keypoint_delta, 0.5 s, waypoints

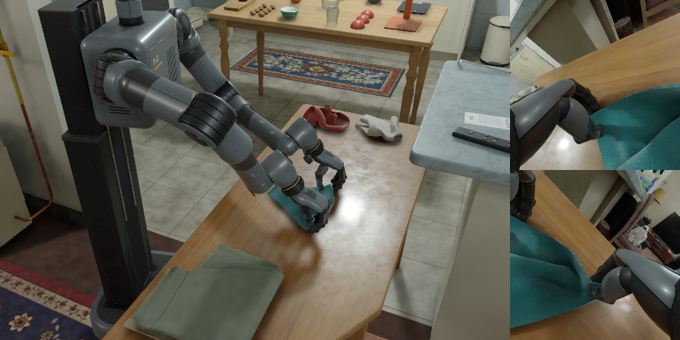R 154 905 1040, 0 100 0, 98 0 -21, 0, tips 16 39 124, 24 50 125, 6 49 124, -13 48 121. L 224 920 1235, -5 100 -2, -99 -5 -14, 30, tips 17 -23 123, 26 -70 124, 6 -70 125, -15 -70 121. Base. Camera 1657, -1 57 82, 100 1 0

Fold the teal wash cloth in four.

R500500500t506534483i498479489m500490495r500500500 L496502499525501505465499497t504466489i498521494m500513497r500508500 B500500500
